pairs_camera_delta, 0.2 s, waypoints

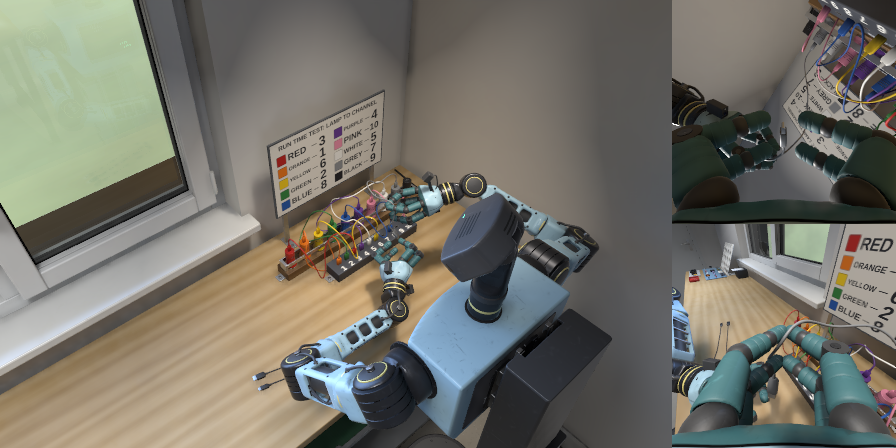R 153 -36 1505, -95 30 11, -14 -69 71, 0, tips 19 -3 132, 19 8 133, -19 5 130, -19 -7 131. L 174 47 1552, 14 -82 55, -82 22 53, 23, tips 19 20 110, 19 -19 109, -19 -19 110, -19 19 109. Base. Camera 1294, -2 -71 -70

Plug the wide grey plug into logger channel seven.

R: position x=+0 y=+0 z=+0 rotation rx=+0.1 ry=-0.1 rz=+0.0 grip=+1 thumb thumb_x=+0 thumb_y=+8 thumb_z=-3 index index_x=+0 index_y=-12 index_z=-5 middle middle_x=+0 middle_y=-5 middle_z=-2 ring ring_x=+0 ring_y=+7 ring_z=-3 | L: position x=+3 y=-12 z=+9 rotation rx=+0.0 ry=-0.6 rz=+0.2 grip=-1 thumb thumb_x=+0 thumb_y=+0 thumb_z=+0 index index_x=+0 index_y=+1 index_z=+0 middle middle_x=+0 middle_y=+0 middle_z=+0 ring ring_x=+0 ring_y=-1 ring_z=+0 | base forward=+0 left=+0 turn_left=+0.0
